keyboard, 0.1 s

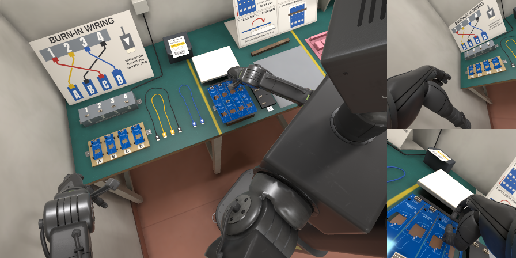R 86 891 618, -14 99 3, -29 -7 95, 4, tips 15 27 90, 15 51 91, 6 37 60, -8 34 52, -18 33 47. L -306 582 104, 0 100 0, 76 0 -65, 81, tips 13 10 103, 18 -89 104, 3 -90 105, -11 -90 102, -24 -88 86. Base. Camera 1738, -8 91 41, 100 9 0

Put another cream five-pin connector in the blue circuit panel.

R> d22 w2 l1
